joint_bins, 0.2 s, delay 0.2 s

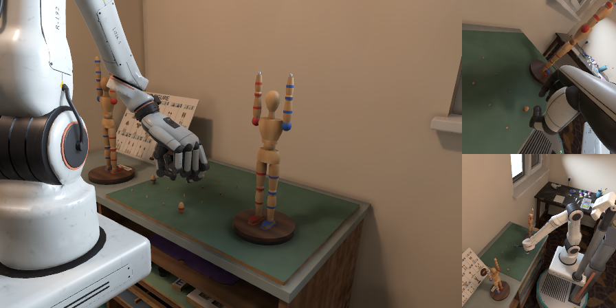R joints -31 5 135 -63 69 113, 435 70 104, 0 -1 -100, 33 -94 1, 14, tips 24 42 154, 24 92 157, 9 62 105, -14 57 93, -30 55 85. Torso joints 461. Base. Camera -158 -517 435, 78 56 -29, 59 -81 4

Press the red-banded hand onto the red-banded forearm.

128 136 128 126 121 138 26 128 128 128 128 128 128 128 128 128 128 128 128 128 128 128 128 128 128 128
